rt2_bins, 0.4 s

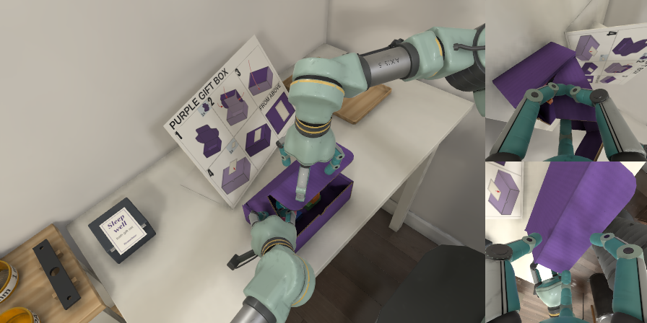R 486 14 230, 8 0 -100, -100 -1 -8, 84, tips 0 -51 146, 43 25 147, -43 25 146. L 521 100 125, 68 -46 -57, 74 39 55, 3, tips 0 6 145, 6 -3 145, -14 -9 143. Base. Camera 210 345 798, 54 -36 -76, -67 -73 -13

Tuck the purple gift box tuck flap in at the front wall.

0 128 128 128 128 128 128 103 128 128 128 128 128 128 128 128 128 128 128 128 128 128 128 152 128 149 131 149 116 133 112 119 133 128 128 128
